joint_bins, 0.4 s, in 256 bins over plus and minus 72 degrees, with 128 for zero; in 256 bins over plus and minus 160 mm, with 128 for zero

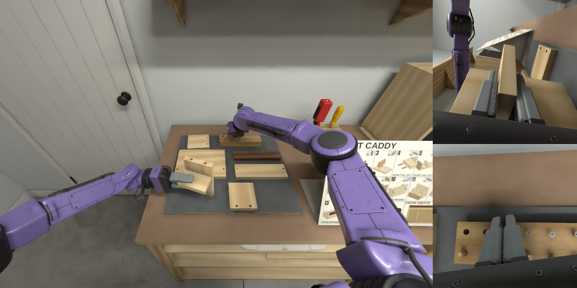R joints 95 30 63 55 -80 -50 -129, 764 -292 59, 57 -5 -82, -9 -100 0, 6. L joints 82 32 70 78 32 -78 -6, 478 -26 131, -36 -93 1, 1 -1 -100, 22. Torso joints 746. Base. Head -15 43. Camera 130 -22 618, 71 -20 -68, -27 -96 0

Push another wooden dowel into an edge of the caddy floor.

141 138 132 147 135 115 128 0 128 128 128 129 128 128 128 0 127 128 128 128 128 128
